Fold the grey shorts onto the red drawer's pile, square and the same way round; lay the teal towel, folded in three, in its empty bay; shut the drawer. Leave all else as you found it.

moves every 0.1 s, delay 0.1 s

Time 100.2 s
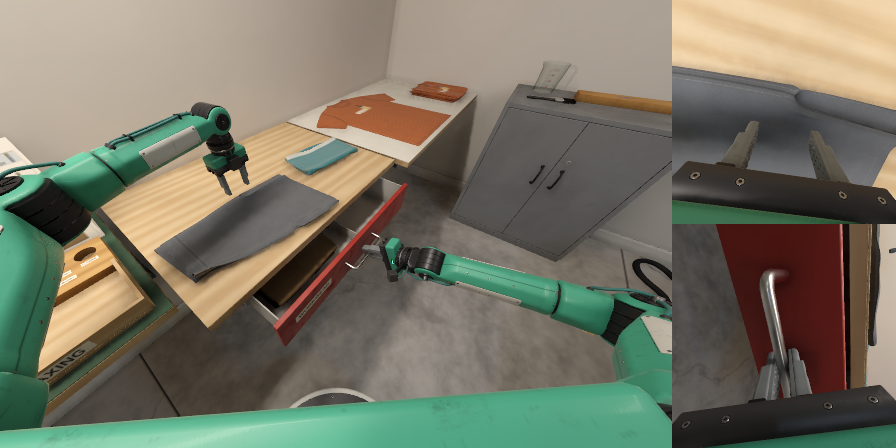C545 R529651369427542554466409525012e640603289 L422611401500600500556500583060e384559315

R536500474
R537500474
R537500474
R537500474
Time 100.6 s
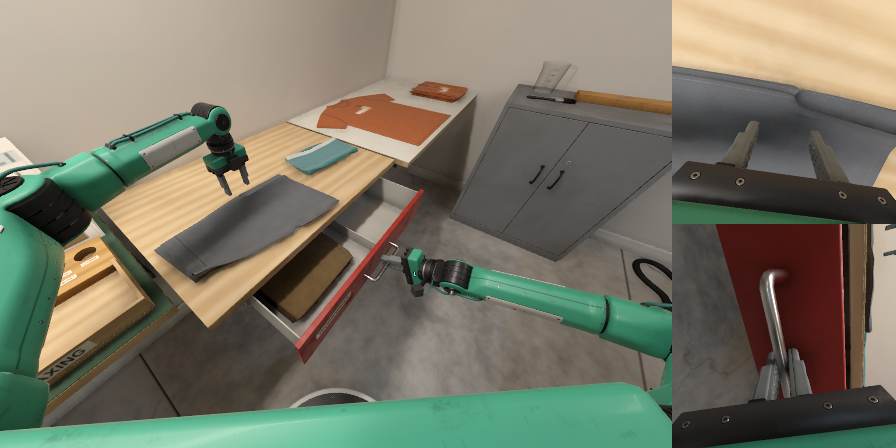C545 R542651359427542554466409525012e650595278 L422611401500600500556500583060e384559315

R536500475
R535500476
R533500478
R530500480
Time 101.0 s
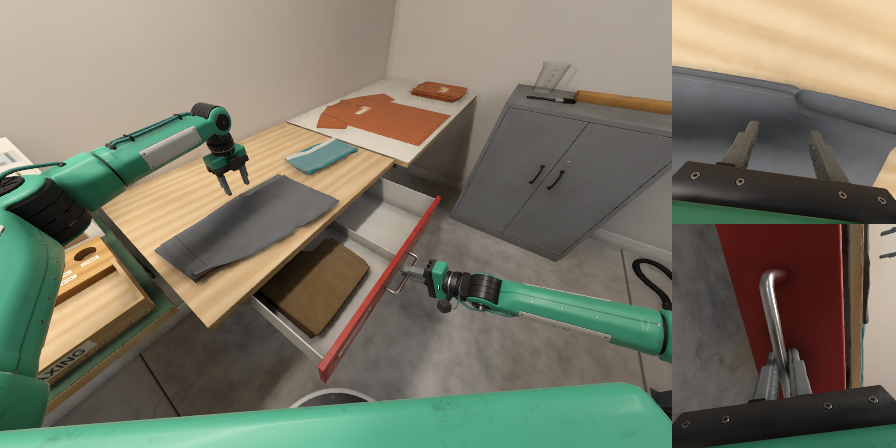C545 R556651349427542554466409525012e658585267 L422611401500600500556500583060e384559315

R528500481
R526500483
R524500485
R521500487
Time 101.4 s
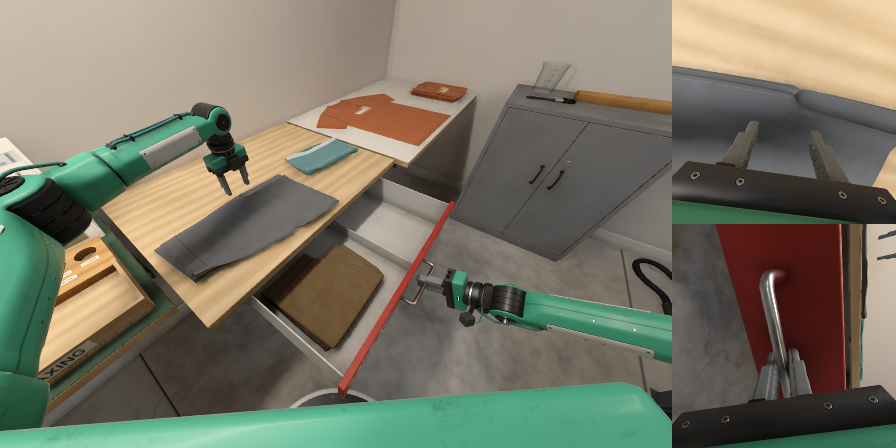C545 R566651341426542553467409525012e661576260 L422611401500600500556500583060e384559315

R519500489
R516500491
R514500493
R510500496
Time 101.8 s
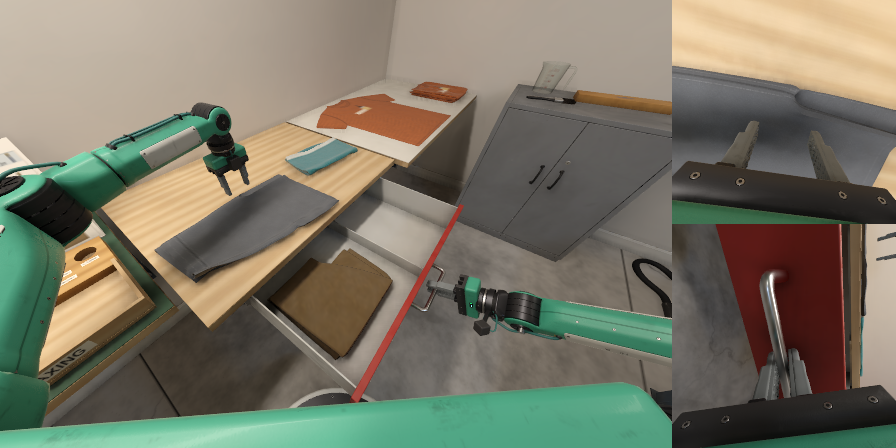C545 R572651337426542553466409525012e663570256 L422611401500600500556500583060e384559315

hold
R504500500
hold
R504500500
R507500498
R511500495
